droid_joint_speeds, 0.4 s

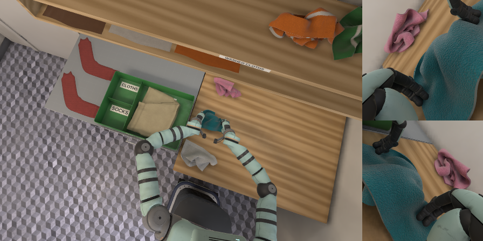R joints 80 15 -66 60 60 -67 68, 635 61 800, 2 1 -100, 95 32 2, 36, tips 13 15 104, 17 63 105, 4 64 105. L joints 80 56 -84 86 64 -55 75, 633 214 795, 2 7 -100, -99 13 -1, 37, tips 12 -14 104, 17 -64 105, 3 -64 105. Torso joints 192. Base. Camera 336 216 2073, 19 8 -98, 36 -93 0

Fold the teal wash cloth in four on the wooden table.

[0.02, 0.07, 0.03, 0.13, 0.03, -0.05, 0.00, 0.75, 0.002, 0.034, -0.005, -0.002, -0.025, -0.004, 0.000, -0.013, -0.005, 0.00, 0.01, 0.00, 0.01, 0.00, -0.01, 0.01, 0.54, 0.000, 0.000, 0.000, 0.000, 0.000, 0.000, 0.000, 0.000, 0.000, 0.000, 0.000, 0.000, 0.000]
